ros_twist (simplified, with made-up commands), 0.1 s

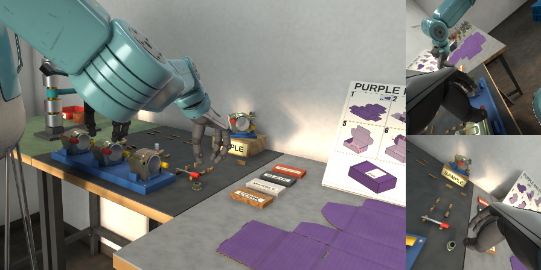R 528 -2 79, -2 7 -100, 98 19 0, 25, tips 15 27 124, 21 67 126, 4 67 126. L 312 127 118, -2 -2 -100, -65 76 0, 56, tips 15 -12 124, 24 -82 125, 6 -83 126. Base. Camera 181 -684 335, 42 87 -25, 90 -42 6

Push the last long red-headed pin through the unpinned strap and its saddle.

right_twist: {linear: {x: -0.002, y: 0.136, z: -0.080}, angular: {x: 0.07, y: -0.04, z: 0.21}}
right_gripper: {position: 0.025}
right_thumb: {thumb_x: 0.000, thumb_y: 0.000, thumb_z: 0.000}
right_index: {index_x: 0.000, index_y: 0.000, index_z: 0.000}
right_middle: {middle_x: 0.000, middle_y: 0.000, middle_z: 0.000}
left_twist: {linear: {x: 0.000, y: 0.000, z: 0.000}, angular: {x: 0.00, y: 0.00, z: 0.00}}
left_gripper: {position: 0.056}
left_thumb: {thumb_x: 0.000, thumb_y: 0.000, thumb_z: 0.000}
left_index: {index_x: 0.000, index_y: 0.000, index_z: 0.000}
left_middle: {middle_x: 0.000, middle_y: 0.000, middle_z: 0.000}
cmd_vel: {linear: {x: 0.000, y: 0.000}, angular: {z: 0.00}}
